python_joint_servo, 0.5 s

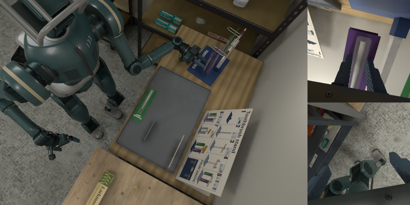R joints -52 18 15 122 -142 58 21, 165 -310 756, 26 19 -94, -45 -84 -30, 110. L joints 27 -4 76 88 57 -74 93, 492 519 954, 100 2 -8, -2 100 1, 25. Torso joints 478. Base. Camera 596 -206 2002, -16 31 -94, 78 62 7
right.servo_j([-0.915, 0.315, 0.260, 2.134, -2.482, 1.018, 0.368])
right.gripper.move(0.110)
left.servo_j([0.477, -0.067, 1.321, 1.541, 1.002, -1.291, 1.616])
left.gripper.move(0.025)
torso.move(0.478)
base.move(0.000, 0.000, 0.000)

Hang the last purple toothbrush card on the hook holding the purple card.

left.servo_j([0.474, -0.069, 1.322, 1.548, 1.004, -1.295, 1.618])
left.gripper.move(0.023)
